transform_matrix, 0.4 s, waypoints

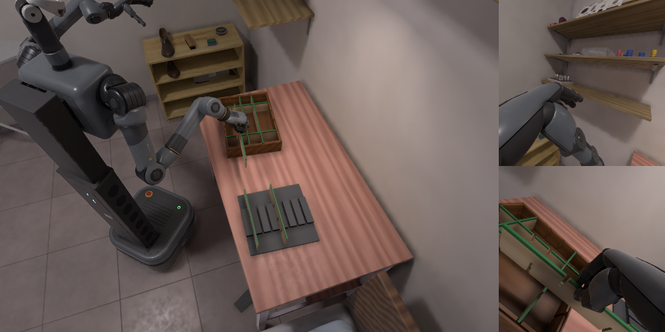R 364 -481 163, 2 -6 -100, 64 -76 6, 0, tips 17 39 122, 24 54 124, 6 53 123, -13 42 57. L 556 65 498, 40 -74 -54, -90 -21 -38, 96, tips 17 13 122, 29 -106 123, 6 -107 125, -18 -107 121. Base. Camera -440 -927 1187, 51 26 -82, 43 -90 -2
right matrix: 0.767 0.642 0.021 0.364 0.642 -0.765 -0.056 -0.481 -0.020 0.057 -0.998 0.163; gripper: 0.000; thumb: 0.017 0.039 0.122; index: 0.024 0.054 0.124; middle: 0.006 0.053 0.123; ring: -0.013 0.042 0.057
left matrix: -0.164 -0.900 0.403 0.556 -0.641 -0.214 -0.737 0.065 0.750 -0.380 -0.542 0.498; gripper: 0.096; thumb: 0.017 0.013 0.122; index: 0.029 -0.106 0.123; middle: 0.006 -0.107 0.125; ring: -0.018 -0.107 0.121
base: 0.000 0.000 0.000

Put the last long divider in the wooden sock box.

right matrix: 0.779 0.627 0.018 0.483 0.627 -0.777 -0.061 -0.387 -0.024 0.059 -0.998 0.151; thumb: 0.021 0.067 0.109; index: 0.023 0.039 0.118; middle: 0.006 0.041 0.116
left matrix: -0.165 -0.900 0.403 0.556 -0.640 -0.213 -0.738 0.065 0.750 -0.380 -0.541 0.498
